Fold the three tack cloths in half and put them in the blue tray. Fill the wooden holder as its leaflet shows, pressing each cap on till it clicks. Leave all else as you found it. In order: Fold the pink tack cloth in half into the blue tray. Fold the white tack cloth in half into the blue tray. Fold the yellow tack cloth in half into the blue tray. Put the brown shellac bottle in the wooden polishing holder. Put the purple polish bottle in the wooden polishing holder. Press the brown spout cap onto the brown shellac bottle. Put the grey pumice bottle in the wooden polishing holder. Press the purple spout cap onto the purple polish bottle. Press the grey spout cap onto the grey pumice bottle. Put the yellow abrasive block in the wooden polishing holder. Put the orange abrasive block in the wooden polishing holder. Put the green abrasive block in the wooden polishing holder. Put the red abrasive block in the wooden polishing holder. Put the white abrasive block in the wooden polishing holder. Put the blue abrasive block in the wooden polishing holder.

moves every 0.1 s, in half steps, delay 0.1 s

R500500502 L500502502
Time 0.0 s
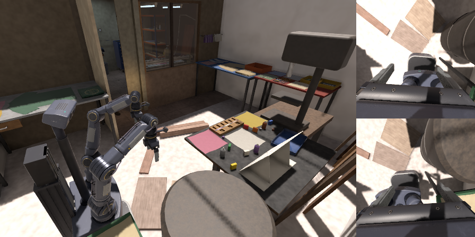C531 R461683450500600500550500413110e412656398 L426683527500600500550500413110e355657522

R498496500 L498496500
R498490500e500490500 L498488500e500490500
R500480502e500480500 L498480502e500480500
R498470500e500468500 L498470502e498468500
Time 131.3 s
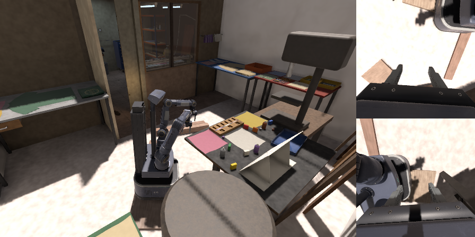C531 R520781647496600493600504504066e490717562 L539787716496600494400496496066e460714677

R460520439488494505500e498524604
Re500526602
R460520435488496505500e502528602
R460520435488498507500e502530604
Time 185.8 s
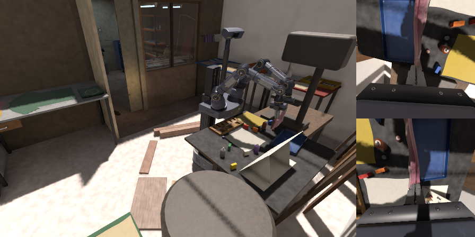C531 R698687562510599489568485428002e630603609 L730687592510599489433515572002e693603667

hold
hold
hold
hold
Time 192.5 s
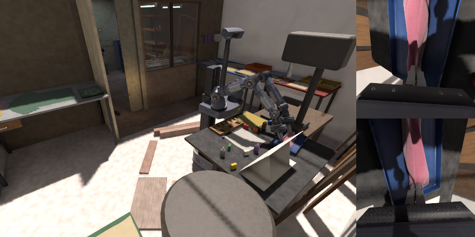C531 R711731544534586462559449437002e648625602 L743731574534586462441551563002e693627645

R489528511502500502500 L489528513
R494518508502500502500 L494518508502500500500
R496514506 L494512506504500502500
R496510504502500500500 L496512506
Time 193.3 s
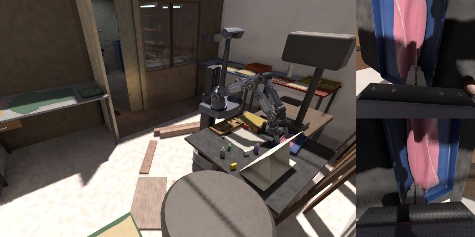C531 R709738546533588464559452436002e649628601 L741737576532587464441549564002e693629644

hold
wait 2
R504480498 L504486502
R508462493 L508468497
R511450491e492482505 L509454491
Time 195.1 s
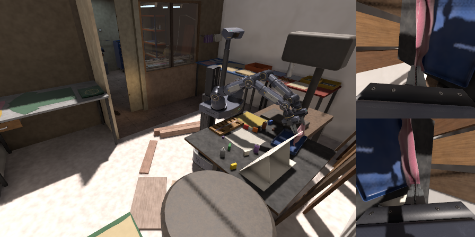C531 R725702529540581457555441441002e645623599 L757701558540581457445559560002e698626648

R539496460492500494500 L539496460492500494500
R539496460492500494500 L539496460492500494500
R534500462492500494500 L534498462492500494500
R522512475 L521510477494500496500
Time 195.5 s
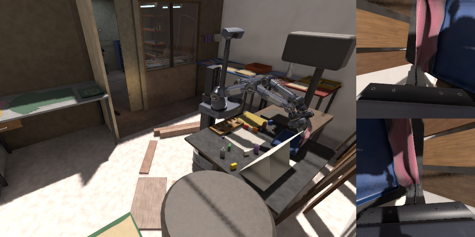C531 R734701520543577453552436444002e649634595 L766701549543577453448564557002e702638644

R506524492 L506524492
R500528502 L500530502
R498530502 L500532502
R500532502 L500534502
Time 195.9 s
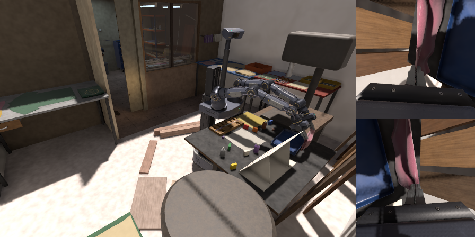C531 R737707516545575452551434445002e652643593 L769706546545575451449566555002e704647642

R500530500 L498528502
R498518502 L498516504
L498506504
R498496504
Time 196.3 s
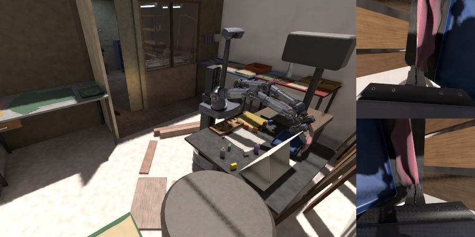C531 R737712516544575452551434445002e652645593 L769712546545575451449566555002e705649641

hold
hold
hold
hold
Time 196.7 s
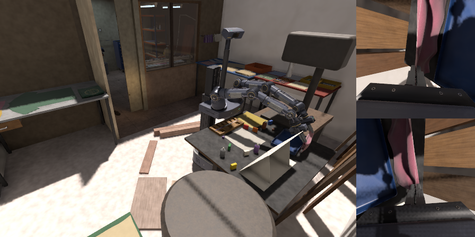C531 R737712516544575452551434445002e652645593 L769711546545575451449566555002e705649641

R498496504
hold
hold
hold
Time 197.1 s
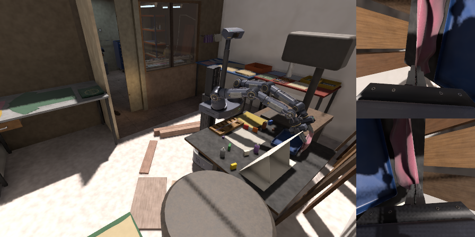C531 R737712516545575452551434445002e652645593 L769711546545575451449566555002e705649641

hold
hold
hold
hold
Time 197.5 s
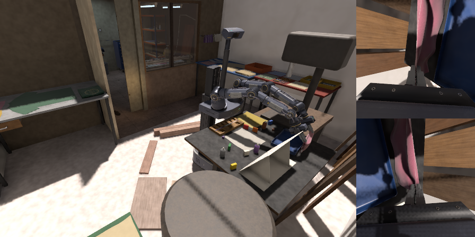C531 R737712516545575452551434445002e652645593 L769711546545575451449566555002e705649641

hold
hold
R489514511502500500500 L489512511502500502500
R481528521502500502500 L481528521
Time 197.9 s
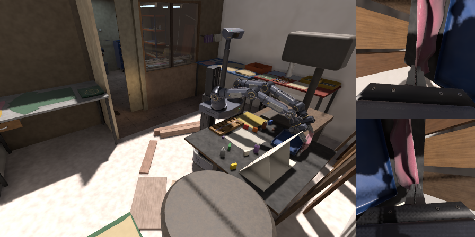C531 R737712516545575452551434445002e652645593 L769711546545575451449566555002e705649641

R472534530504500504500 L472534530504500502500
R468532536504500504500 L468532536504500504500
R464532538506500504500 L465532542506500506500
R461534544506500506500 L461534544506500506500
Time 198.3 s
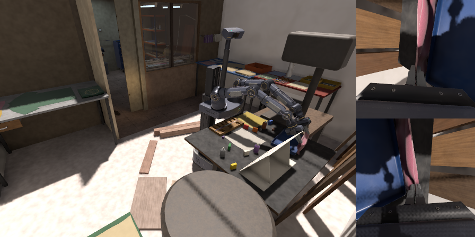C531 R732718521543577453552437443002e651640594 L764718551543577453448564557002e702643642

R461532546506500506500 L461532544506500504500e478474499
R459534546506500506500 L457534545508500504500
R457534545506500506500 L457532547508500506500
R459532546506500506500 L459532546506500506500
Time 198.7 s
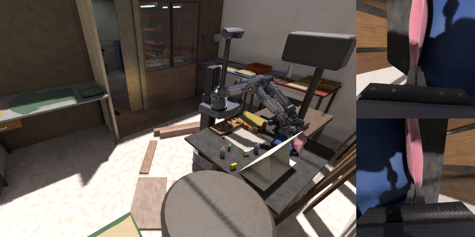C531 R724726530540581457555441441002e650633597 L756725560540581456445559560002e698636642

R459528544508500506500 L461530544506500506500
R461528542508500504500 L461528542508500504500
R463524540506500504500 L463524540508500504500
R466522538506500506500 L468520536506500506500
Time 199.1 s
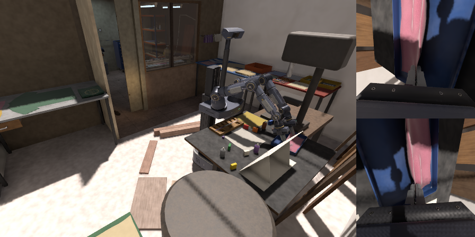C531 R716732539537584461557446438002e649629599 L748732569536584460443554562002e695632643

R476514529506500506500 L476514531504500506500
R483510521 L483510521504500504500
R485506517504500502500 L485508517504500502500
R485504515 L485506515504500502500
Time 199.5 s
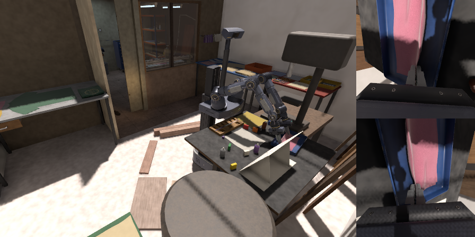C531 R710736545533587464559451436002e649627601 L742736575533587463441549564002e693629644

R491502509502500502500 L489502511
hold
R500500502
hold
